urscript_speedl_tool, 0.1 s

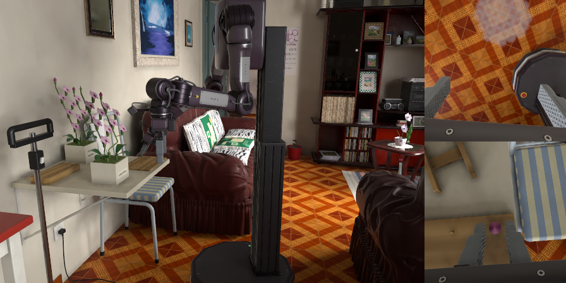R -396 503 1861, -49 87 11, 22 0 98, 24. L -162 290 1046, 0 100 0, -6 0 100, 110. Base. Camera 542, 0 23 97, 100 0 0

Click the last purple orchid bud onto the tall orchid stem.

speedl(in_tool([-0.005, 0.004, 0.042, 0.00, 0.00, 0.00]), a=5) # right
rq_move(198) # right
speedl(in_tool([0.000, 0.000, 0.000, 0.00, 0.00, 0.00]), a=5) # left
rq_move(0) # left
set_base([0.000, 0.000, 0.00])
